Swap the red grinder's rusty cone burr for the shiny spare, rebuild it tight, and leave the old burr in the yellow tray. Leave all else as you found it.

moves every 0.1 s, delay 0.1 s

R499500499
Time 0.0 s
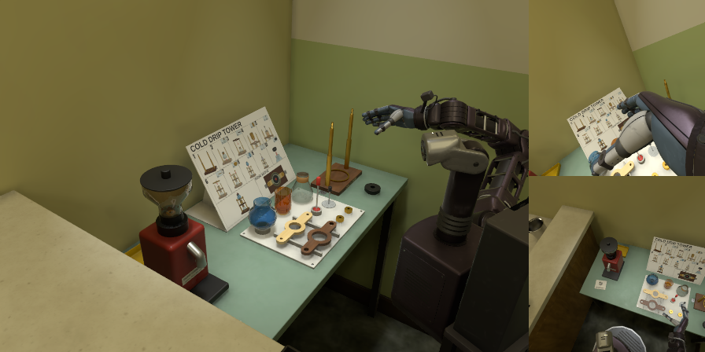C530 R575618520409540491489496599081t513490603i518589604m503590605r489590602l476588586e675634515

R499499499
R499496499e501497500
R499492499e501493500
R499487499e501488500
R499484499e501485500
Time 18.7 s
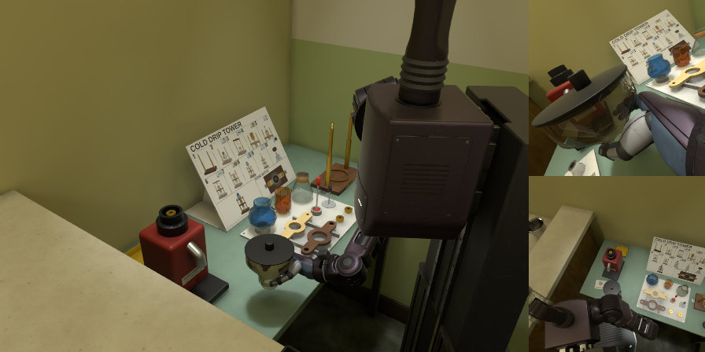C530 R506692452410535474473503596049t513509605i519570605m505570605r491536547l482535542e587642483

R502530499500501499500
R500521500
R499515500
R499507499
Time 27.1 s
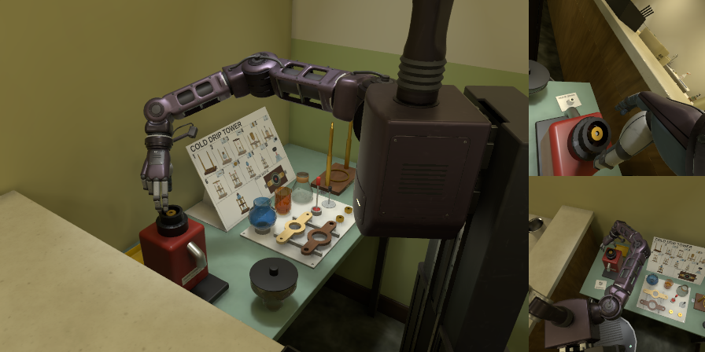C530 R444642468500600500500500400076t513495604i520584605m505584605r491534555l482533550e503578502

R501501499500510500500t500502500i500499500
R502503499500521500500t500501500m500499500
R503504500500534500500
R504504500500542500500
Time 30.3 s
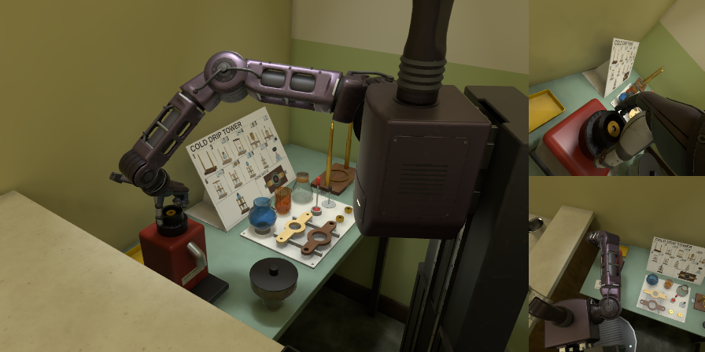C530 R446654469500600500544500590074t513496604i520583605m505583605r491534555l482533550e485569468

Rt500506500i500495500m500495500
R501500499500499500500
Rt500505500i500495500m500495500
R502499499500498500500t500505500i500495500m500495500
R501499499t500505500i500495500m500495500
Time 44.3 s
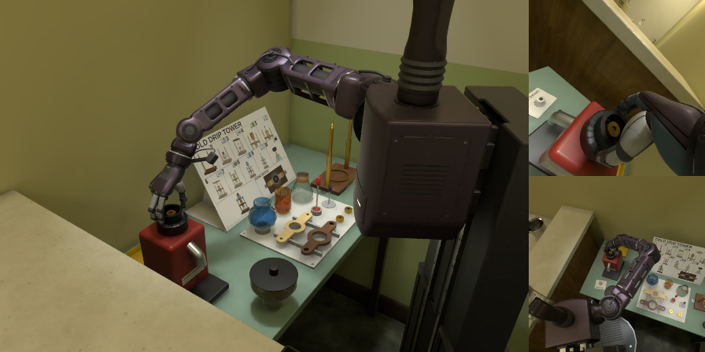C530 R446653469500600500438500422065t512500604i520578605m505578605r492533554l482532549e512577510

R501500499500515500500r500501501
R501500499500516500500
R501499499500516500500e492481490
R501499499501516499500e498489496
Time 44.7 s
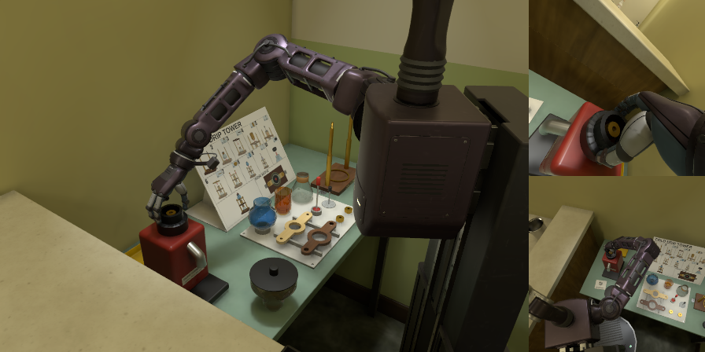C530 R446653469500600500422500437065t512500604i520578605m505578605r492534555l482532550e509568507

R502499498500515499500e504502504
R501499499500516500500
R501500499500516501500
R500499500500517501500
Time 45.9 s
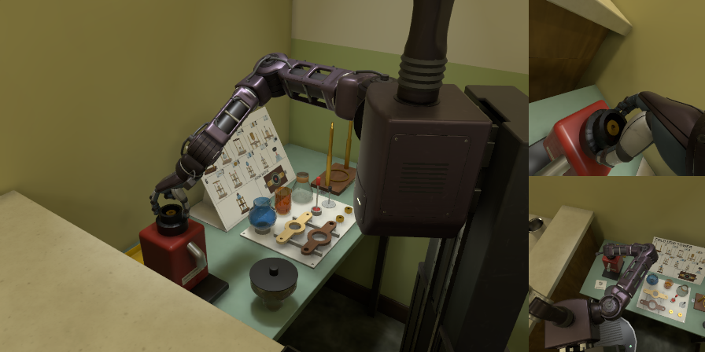C530 R446653469501600500407501538065t512500604i520578605m505578605r492534556l482532550e508580507

R501500499501558499500
R501499499501558499500
R501500499501558499500e468471441
R500497500501558500500e474477443
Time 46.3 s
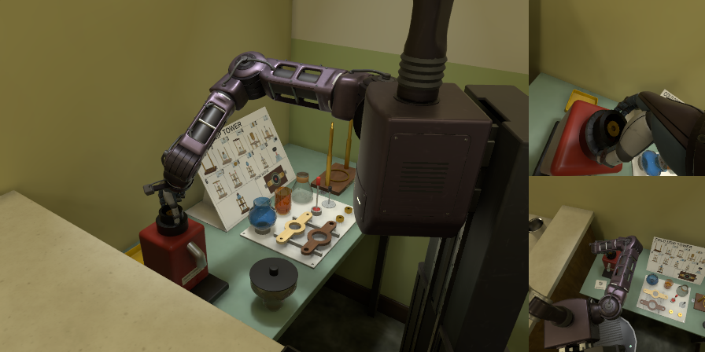C530 R446654469500600499462501592065t512500604i520578605m505578605r492534556l482532550e494575490

R500497499501554500500e481488450
R501497499501544500500e487494460
R500498499500530500500e492498472
R500498499500515500500
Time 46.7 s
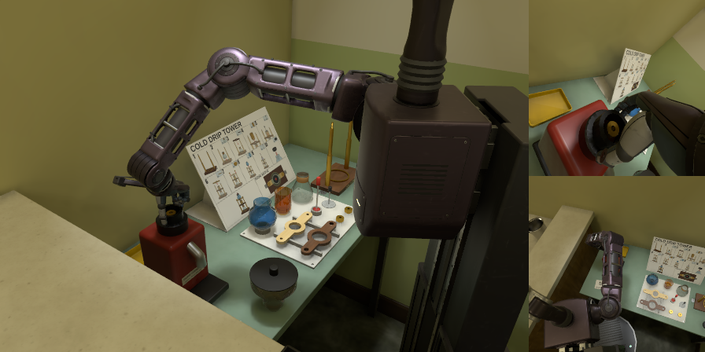C530 R446653469500600500532500595065t513500604i520578605m505578605r492534556l482532550e486568471

hold
hold
hold
R501499499500499500500t500507500i500495500m500495500
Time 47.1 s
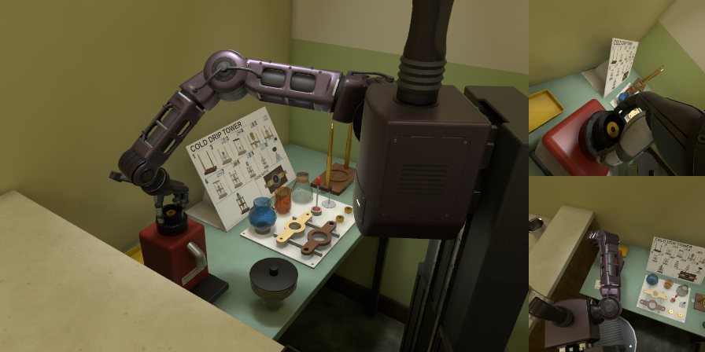C530 R446653469500600500545500590065t513500604i520578605m505578605r492534556l482532550e485568468

R501499499500498500500
R501499499t500506500i500495500m500495500
R501499499500498500500t500501500i500495500m501495500
Ri500495500m501495500
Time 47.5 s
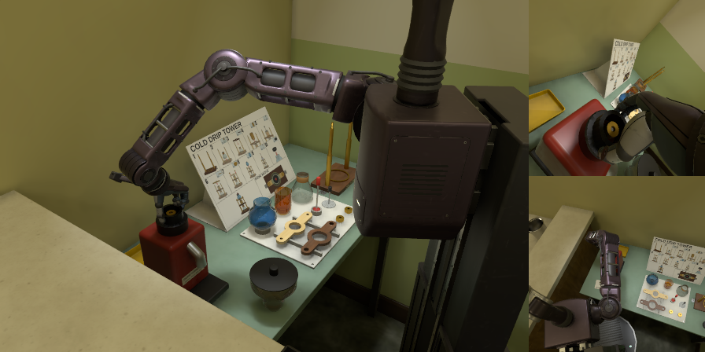C530 R446653469500600499543500590055t513505604i520573605m505572605r492534556l482532550e485568468

R501499499500496500500t500505500i500499500m500499500
R501499498500485501500t500515500i500496500m500496499r500500498l500501499
R501499498500472501500t501524498i499492500m500492499l501500498
R501499500500458500500t501525497i499489499m500489498r500500497l501500498
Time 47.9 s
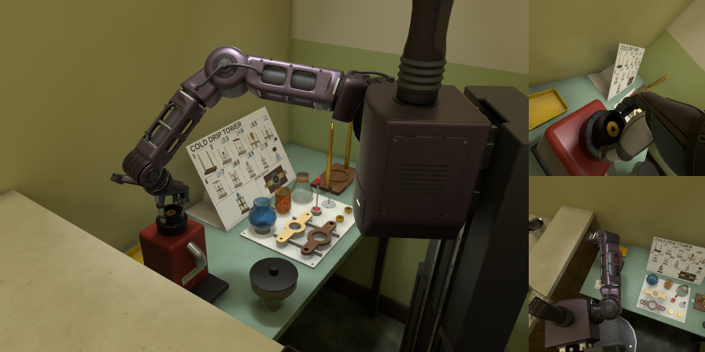C530 R446653468500600499530501595052t513507604i520572605m505572605r492534555l482533549e485567468

R501499500501449500500i499487499m500487497l501500498e511486526
R501500500500444500500r500500498l500500498e516497542
R501500499499442500500t501524496m500489498r500500498l500500498e523510557
R501500499499443500500r500500498l500500498e529520561
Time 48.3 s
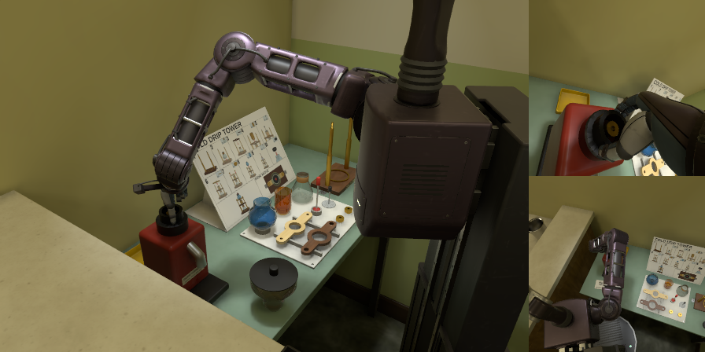C530 R446653469501600499461501592051t513508605i520571605m505571605r492534552l482533547e489562478

R501500498500443501500e535525560
R501500498500442501500r500500498l500501498e540529556
R501499498500442501500e543531550
R501499499500443500500e538524538
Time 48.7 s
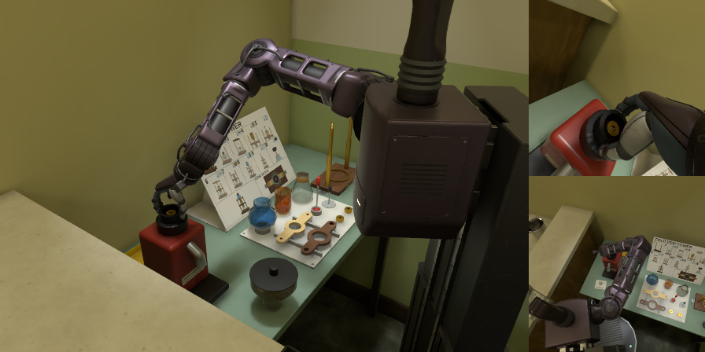C530 R446653469501600500408501538051t513508605i520572605m505572605r492534550l482534545e502571501

R501500499500445500500m500487497r500501498l500501499
R501500498499457501500
R501500498499470501500
R501500498499479500500e495481494
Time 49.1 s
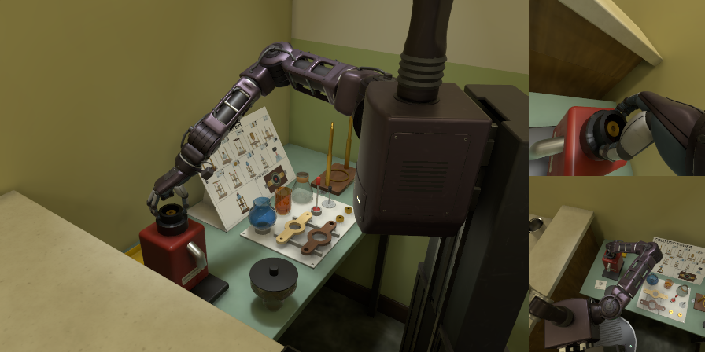C530 R446653469500600500404500472051t512508605i520572605m504572605r492534548l482535543e513575511

R501500498500481499500m501487498r500501499
R501499499500481499500e490482489
R500499499500481500500
R500500498500477500500
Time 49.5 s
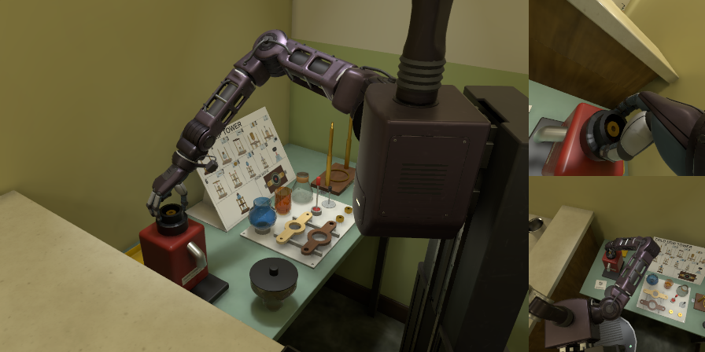C530 R446653469501600500415501447051t512508604i520572605m505571605r492535547l482535543e510567507

R501500498500472500500
R502499499500470500500
R502499499500465500500e502535500
R502500499500456500500
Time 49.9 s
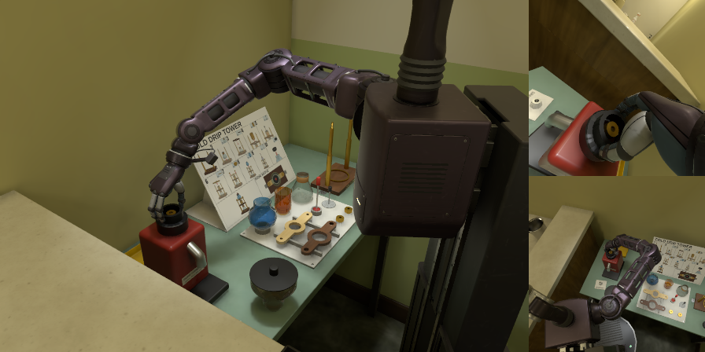C530 R445653469501600500440501420051t512508604i520571605m505571605r492535547l482535543e513579511

R502499499500447500500
R502499498500443501500e468514467
R502499498500447501500
R502499498500461500500e472501467
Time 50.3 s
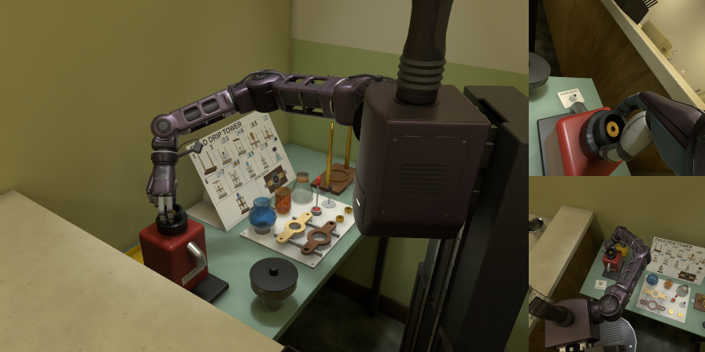C530 R445653469500600500506500400051t512508604i520571605m505571605r492535547l482535543e505589503

R503500498500475499500t503524496m500489498r499501500e480491474
R503500498501481500500e479481475
R502499499501485500500e481477474
R502499500501491500500
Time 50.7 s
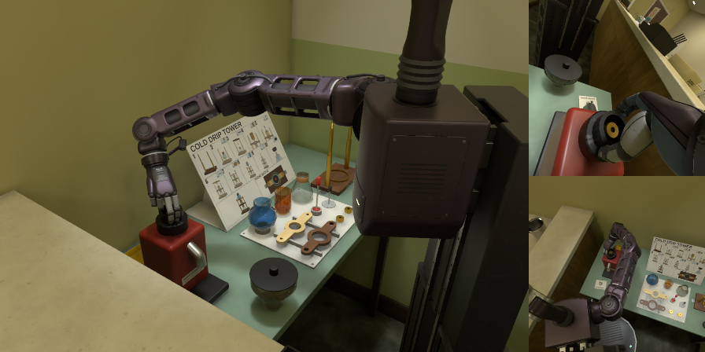C530 R445653468500600499541499409051t512506604i520570605m505570605r491536547l482535543e495586492

hold
R502499500
hold
Rt502522497i499491499m500492498
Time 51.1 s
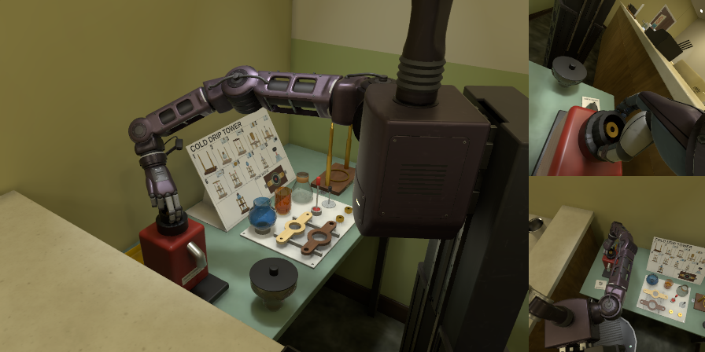C530 R445653468500600499545499411051t513506604i520570605m505570605r491536547l482535543e492583488

Rt501509500i500496500m500497500
R502499500501501500500t500499500i500501500m500501500
R502499500501502500500t500497500i500503500m500503500
R502499500501503500500t500496500i500505500m500504500e503502505
R502500500500513500500t500494500i500507500m500507500r500498502l500500501e510505517
R501500499500526500500t500496500i500504500m501505500r501497503l501498503e519504529
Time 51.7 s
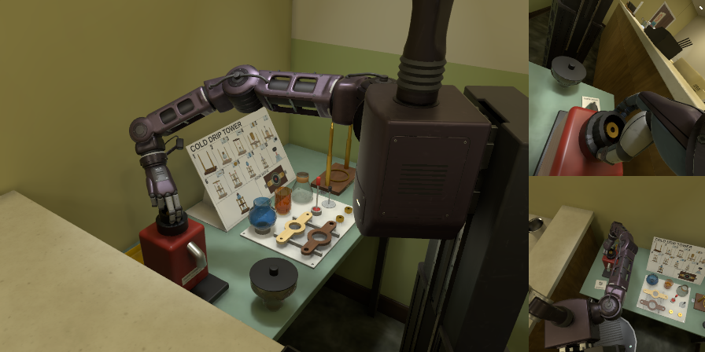C530 R446653469500600500543500410057t513503604i520574605m505573605r491536547l482535543e493582488

R501500500500541501500t500499500r500500504l500498504e529502541
R501499500501550501500t500501500r500500504l500499502
R501498499500556501500l500500502e538492540
R501498498500557501500
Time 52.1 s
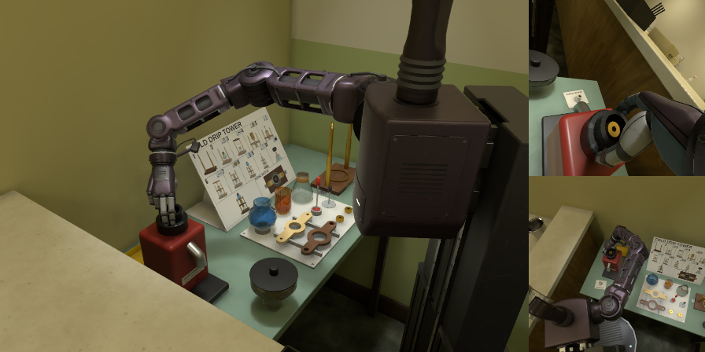C530 R446653469500600501496501400065t513500604i520578606m505578605r492534551l482533547e503583502

R501498498499545501500t500501500r500500502
R501498498499529500500l501500501
R500499498499519500500r500500502l501500501e501483500
R500500498500517500500l500500501
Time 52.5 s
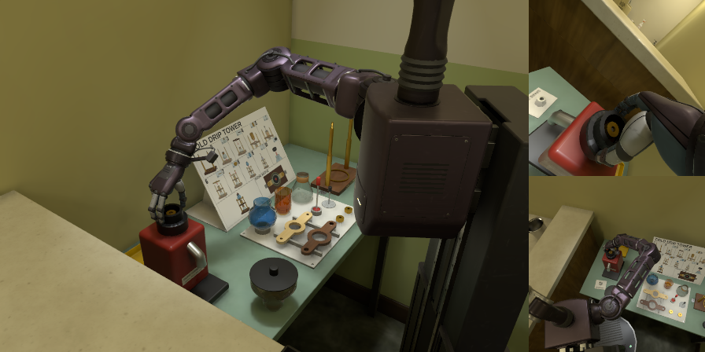C530 R446653469500600500439500421064t513501604i520578606m505578605r492534554l482533548e512577510

R501500499500516500500r500500501l500500501
R501499499500516500500l500500501
R501499500500516500500e492481490
R501499499501516500500
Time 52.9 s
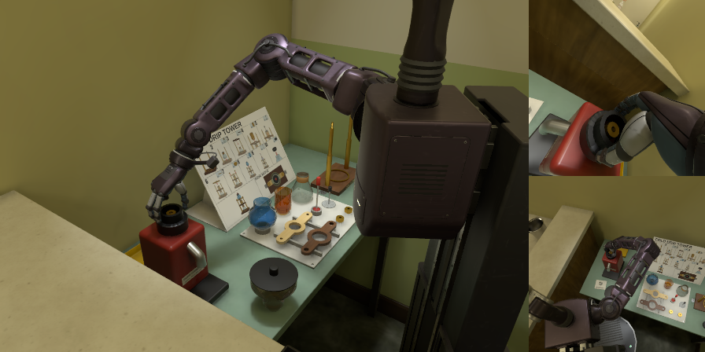C530 R446653469500600500423500437064t513501604i520578606m505578605r492534555l482533549e510568507

R502500498500516499500e503501503
R502500498500516500500
R501500500500517500500
R500499500500516501500
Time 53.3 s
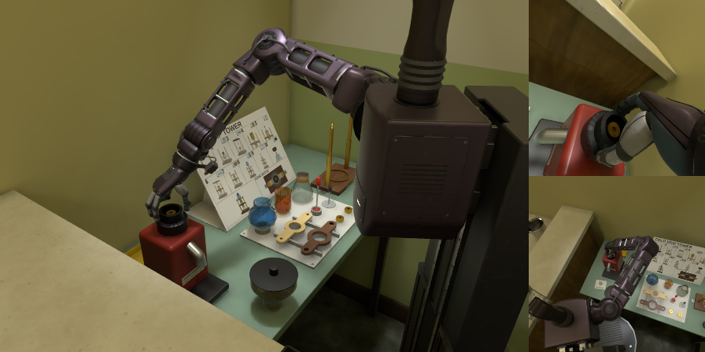C530 R446653468501600500411501455064t513501604i520578606m505578605r492534555l482533550e510567508

R499499499500516500500
R500499498500516500500
R500500499500525500500e502519503
R501500499500539500500
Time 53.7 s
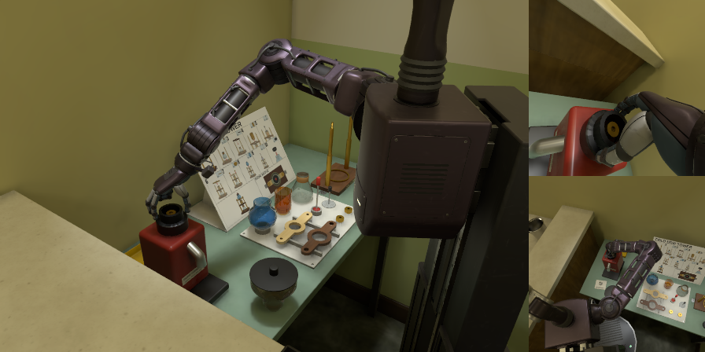C530 R446653469501600500403501476064t513501604i520578606m505578605r492534555l482533550e512573510

R501499500500552500500
R500499499501557501500e475510478
R500500498501558500500e468499470
R500500497501557500500
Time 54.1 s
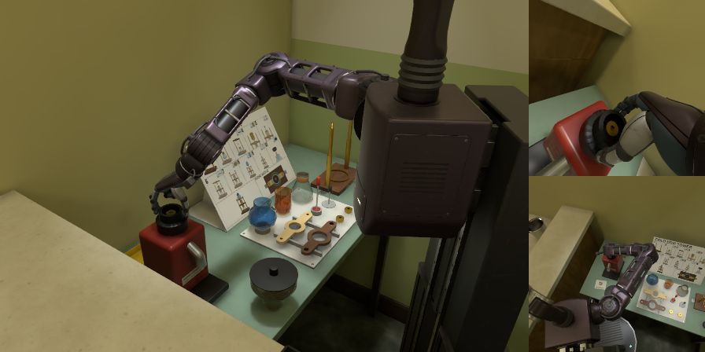C530 R446653469500600499407501538064t513501604i520578606m505578605r492534555l482533550e508580507

R501499498501557499500
R502500499500558499500e462464443
R500497500501558500500e467463440
R500497499501559500500e475477443
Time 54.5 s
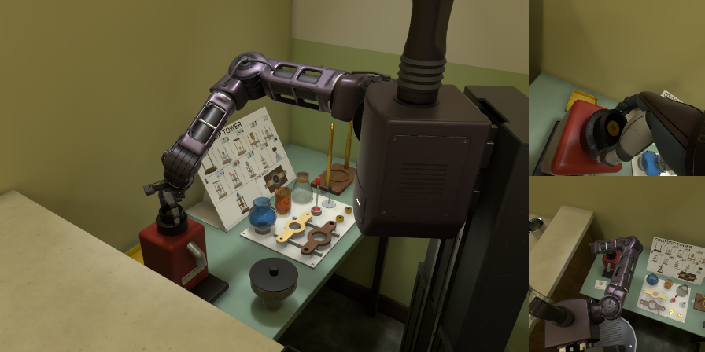C530 R446653469501600499461501592064t513501604i520578606m505578605r492534555l482533550e494574490

R501497499501554500500e482489452
R500498500501545500500e487496460
R500498499500531500500e491500472
R500498498500515500500
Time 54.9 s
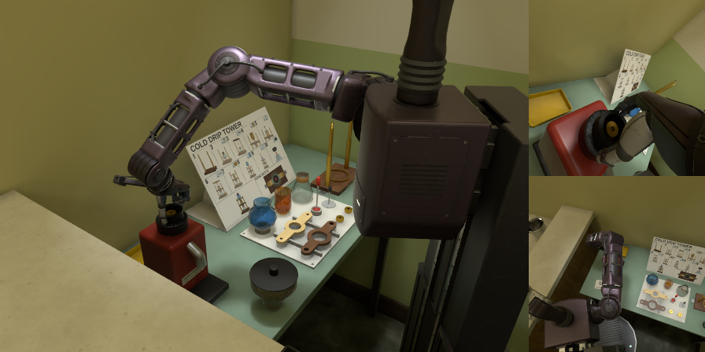C530 R446653469500600500532500595064t513501604i520578606m505578605r492534555l482533550e486568471

hold
hold
hold
R501500499500499500500t500506500i500496500m500495500
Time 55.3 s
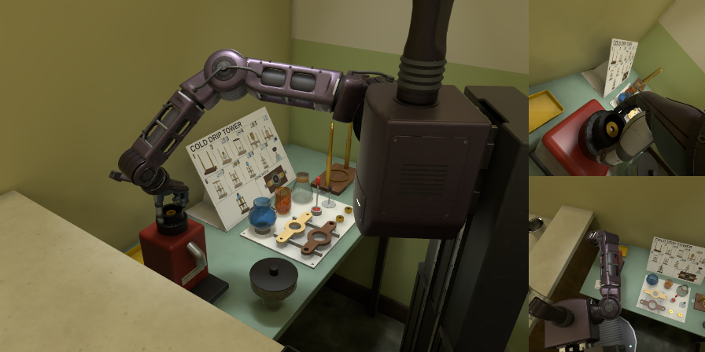C530 R446653469500600500545500590064t513501604i520578606m505578605r492534555l482533550e485568468

R501500499500498500500
Rt500506500i500496500m500495500
R501499499500498500500t500501500i500496500m500495500
Ri500496500m500495500
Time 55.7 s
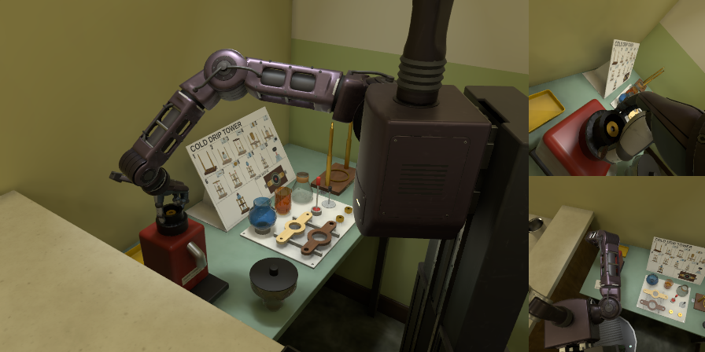C530 R446653468500600500543500590055t513505604i520573605m505573606r492534555l482533550e485568468

R501499499500496500500i500500499m500500499
R501499499500486500500t500510500i500498500m500497499
R501499499500472500500t500519499i499494500m500493499r500500497l500500498
R501499499500458500500t500525497i499489500m500489498l501500498
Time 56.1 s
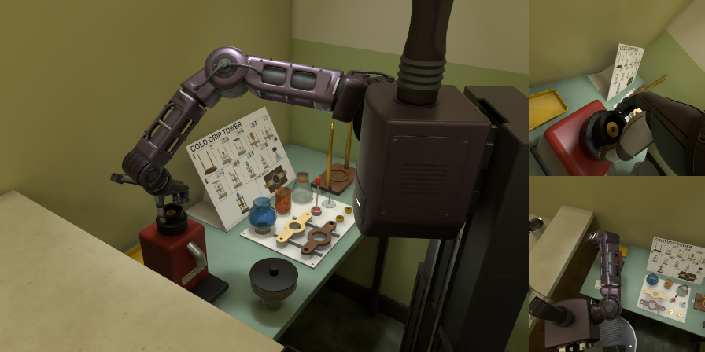C530 R446653469500600500531500595053t514506605i520572605m505572605r492534555l482533550e485567468

R502499500500448500500m500488498e511485526
R502499500500444500500t500524496i499489499m500488498r500500498l501501498e516496542
R502500499499443500500r500500498e523509556
R501500499499442500500t499524496r500500498l500500498e530520563
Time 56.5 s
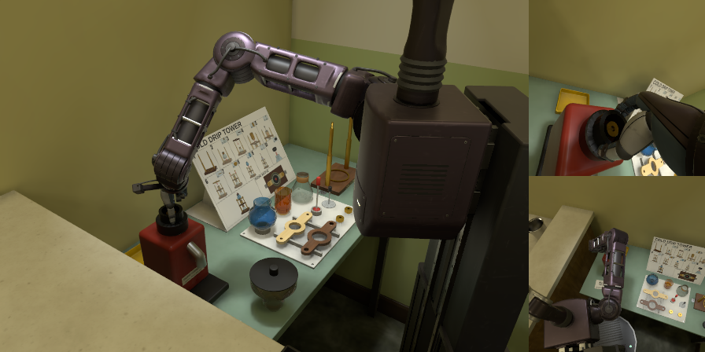C530 R446653469501600500462500592051t514508605i520572605m505571605r492534552l483533547e489562478

R501499499499442501500i499488499r500500498l500500498e536526562
R501499499500443501500e542530559
R501499499500443501500t499523496r500500498l500500498e542531549
R501499500500443500500e539521538
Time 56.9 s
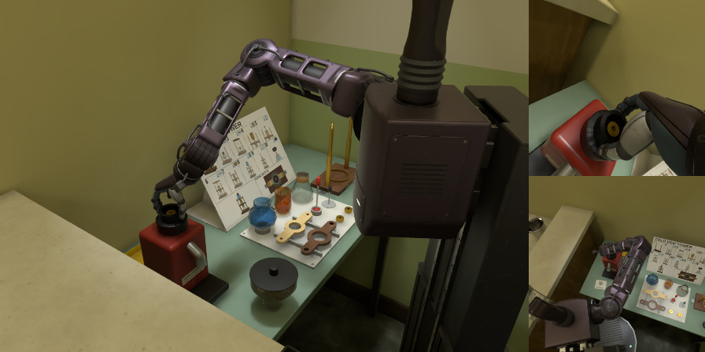C530 R446653468501600500408501538051t513508605i520572605m505572605r492534550l482534545e503571501

R502499500500444500500
R501499500499456500500m500486497r500501499l500501499
R501499499499470500500
R501499499499478500500e494482494
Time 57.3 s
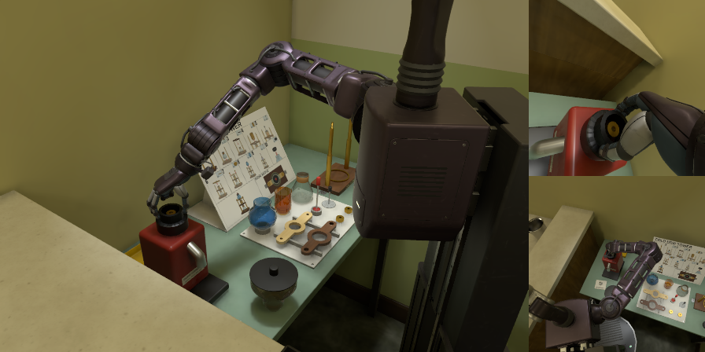C530 R446653469501600500404501472051t512508604i520572605m505572605r492535548l482534543e513574511

R501499499500480500500
R501499500500481500500t502523497r499501499l500501500e492487492
R500499499501480500500
R500499499500475500500
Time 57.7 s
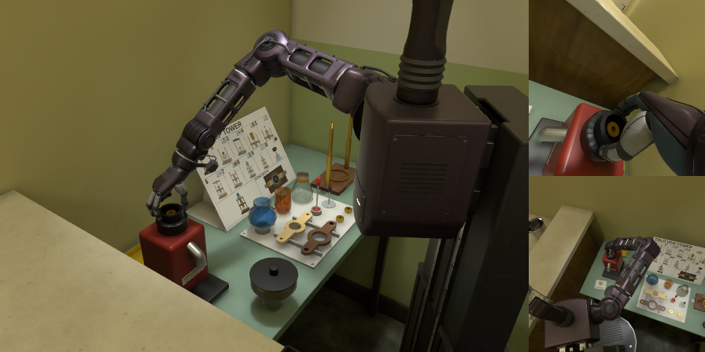C530 R446653469501600500415501447051t513508605i520571605m505572605r491535547l482535543e510568508

R501499499500471500500t501524496m500488498
R502499500500469500500
R501499499500464501500e497534497
R501499499500454501500
